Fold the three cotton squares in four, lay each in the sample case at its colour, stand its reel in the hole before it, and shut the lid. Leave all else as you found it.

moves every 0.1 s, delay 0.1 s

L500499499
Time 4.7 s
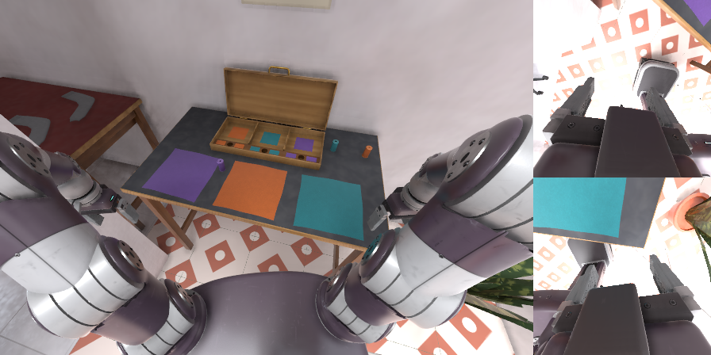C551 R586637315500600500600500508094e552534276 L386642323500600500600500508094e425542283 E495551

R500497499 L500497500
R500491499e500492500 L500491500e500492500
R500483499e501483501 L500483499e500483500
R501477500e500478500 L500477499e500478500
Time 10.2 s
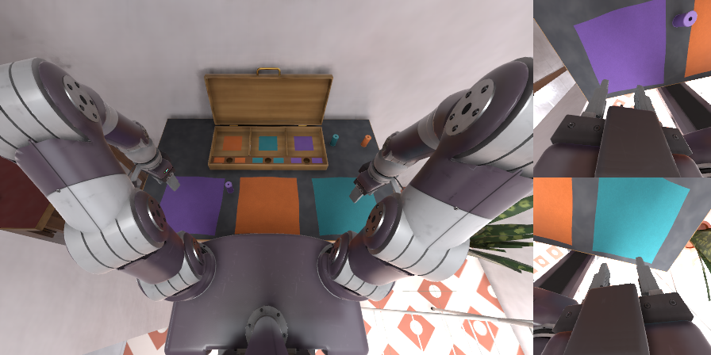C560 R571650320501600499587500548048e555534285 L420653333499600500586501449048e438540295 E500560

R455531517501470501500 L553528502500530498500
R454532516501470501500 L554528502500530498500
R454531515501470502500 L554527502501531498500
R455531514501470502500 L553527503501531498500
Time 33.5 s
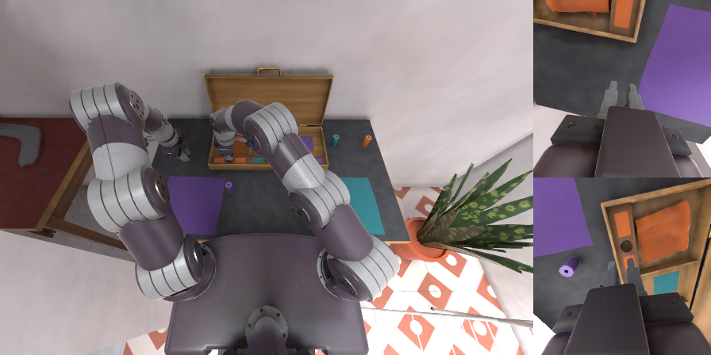C560 R461673372494599513502487599019e501576320 L415673373507599513498513401020e429565321 E500560

R478509442492502496500 L472509446492502504500
R479514446494502498500 L474514450494502504500
R481521449495502499500 L477520453495502503500
R485521461497501499500 L482521462
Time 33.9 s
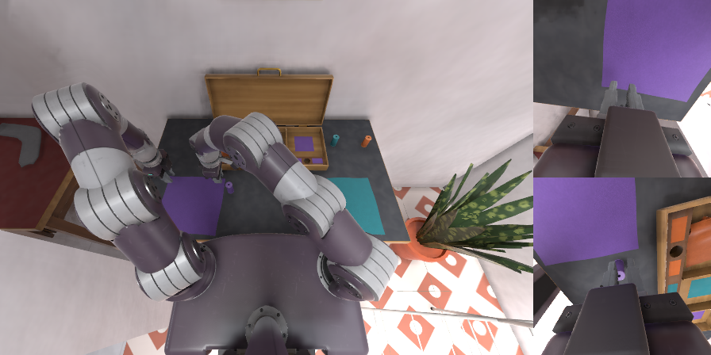C560 R452677347499600503505497600019e493575311 L402677350502600503495503400020e421562315 E500560

R491519474 L487518474498500501500
R496513485 L493511485
R499505494499500501500 L499504494
R501500498 L501500498
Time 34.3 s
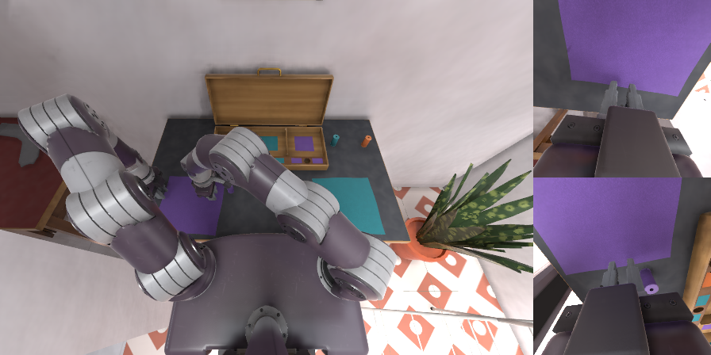C560 R447685335501600500506500600019e488579307 L396685338501600500494500400020e415566313 E500560

hold
hold
hold
hold
hold
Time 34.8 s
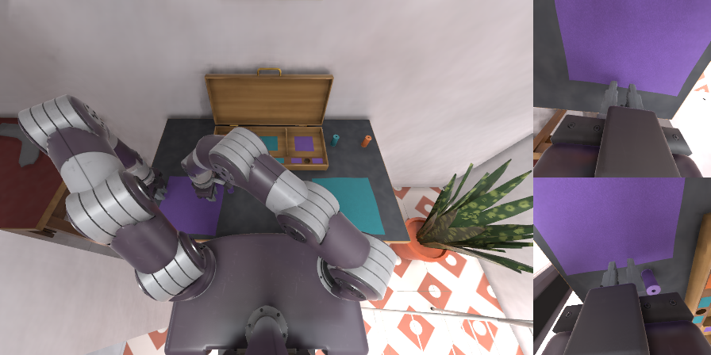C560 R447685335500600500506500600019e487579307 L395685338500600500494500400020e415566313 E500560

L502498499
hold
hold
R501499499500500500528 L501499499500500500528
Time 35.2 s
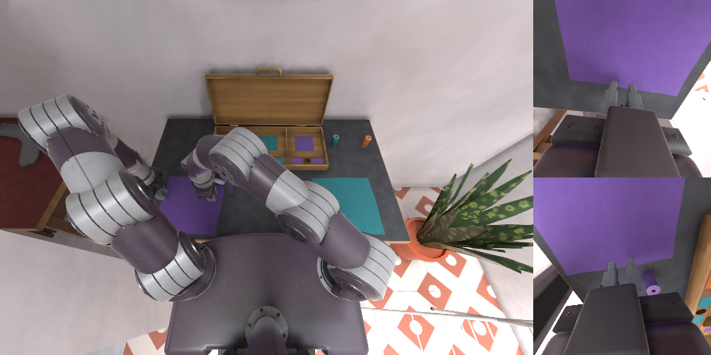C560 R447685335500600500506500600019e487579307 L396685338500600500494500400020e415565313 E500560

R501504497 L501504497
R503512492500501500500 L501511495500501501500
R504517489 L502516493
R503518490500501500500 L502516492
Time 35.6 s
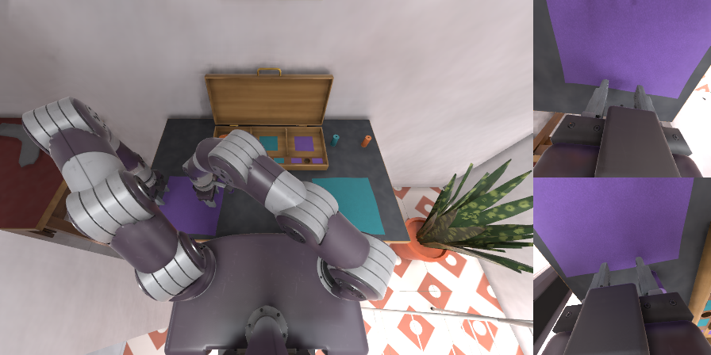C560 R447689333500600499507501600047e487580306 L396689337500600499493499400048e414567314 E500560

R502514492500501500500 L502512494
R502507496 L502506497
R501503499 L501503499
R501503499 L501502499
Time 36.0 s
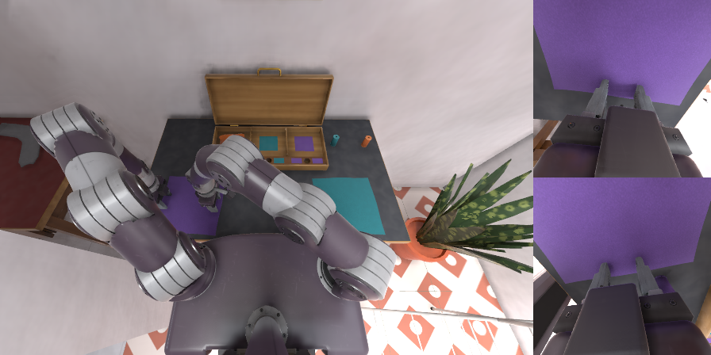C560 R448695330500600499508501600047e485583306 L396694335500600499493499400048e413571315 E500560

R501503499 L501502499
R501502499 L501502499
R501503499 L501502499
L501502499
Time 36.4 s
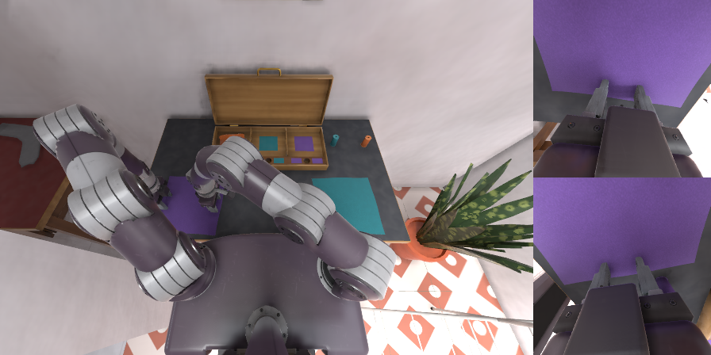C560 R448695331500600500508500600047e484584306 L396695335500600500493500400048e412572316 E500560

L501503499
hold
hold
R501504499500500500490 L501503499500501499490
